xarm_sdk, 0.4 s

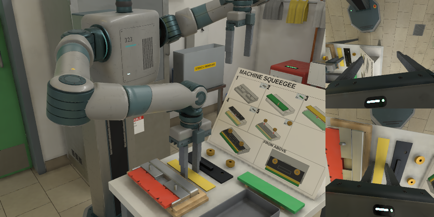R 518 -178 13, 0 0 -100, 20 98 0, 37. L 451 205 296, 0 0 -100, 0 100 0, 128. Base. Camera 1005 -836 579, -62 68 -39, 75 67 -2
right.set_servo_cartesian([517.7, -178.1, 12.6, -179.9, 0.0, 168.6])
right.set_gripper_position(244)
left.set_servo_cartesian([451.3, 204.7, 296.0, -180.0, 0.0, -179.9])
left.set_gripper_position(850)
base.move(0.0, 0.0, 0.0)

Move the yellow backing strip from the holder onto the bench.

right.set_servo_cartesian([517.6, -178.3, 13.2, -179.9, -0.1, 168.6])
right.set_gripper_position(344)
left.set_servo_cartesian([451.7, 204.6, 295.8, -180.0, -0.1, -179.9])
base.move(0.1, 0.1, 0.0)
